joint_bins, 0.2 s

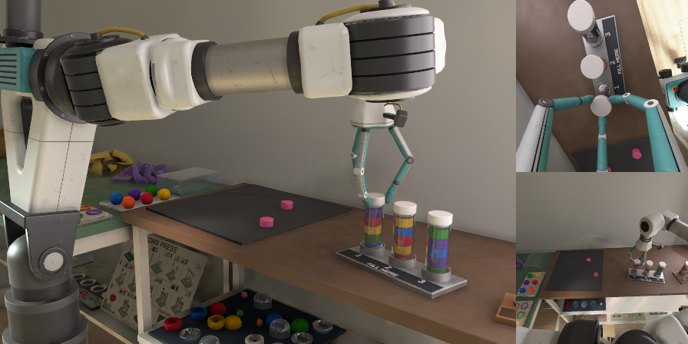R joints 109 67 -98 101 -87 87 83, 533 -314 120, 11 2 -99, -66 75 -6, 32, tips 0 -23 197, 18 11 198, -20 12 198. Torso joints 270. Base. Camera -293 -916 388, 64 73 -21, 75 -66 0

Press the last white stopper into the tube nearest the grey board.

130 126 129 127 129 132 128 51 128 128 128 128 128 128 128 128 128 128 128 128 128
